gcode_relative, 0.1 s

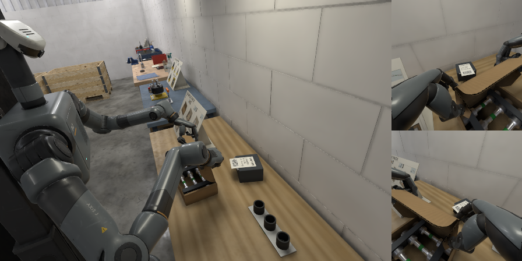R 539 -83 993, -7 47 -88, 99 15 0, 17, tips 16 23 124, 25 68 125, 6 44 75, -13 40 66. L 549 120 990, -11 -46 -88, -97 24 -1, 13, tips 17 -27 123, 25 -68 126, 6 -44 75, -13 -40 66. Base. Camera 274 -745 1548, 30 83 -48, 91 -40 -13

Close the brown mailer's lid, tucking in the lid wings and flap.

T1 G91 G1 X0.0 Y0.0 Z0.0 A0.0 B0.0 C0.0 S16.7
T1 M100 (thumb) 1.1 1.5 0.0
T2 G91 G1 X0.0 Y0.0 Z0.0 A0.0 B0.0 C0.0 S10.0
